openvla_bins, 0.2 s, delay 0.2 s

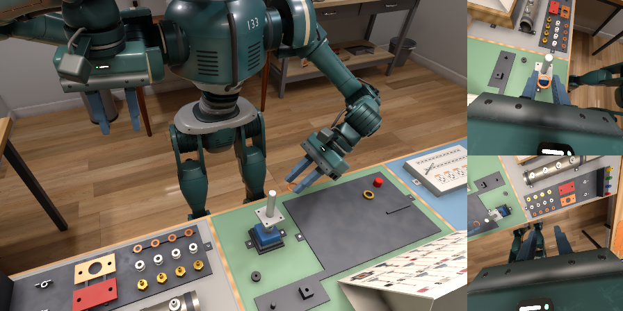R -181 -51 456, -5 74 67, -96 15 -24, 36. L 147 67 691, -66 70 29, -36 -63 69, 28. Base. Camera 1539, 0 -74 -68

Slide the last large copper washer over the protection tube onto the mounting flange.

128 128 128 128 128 128 82 118 130 125 128 128 128 46 128 128 128
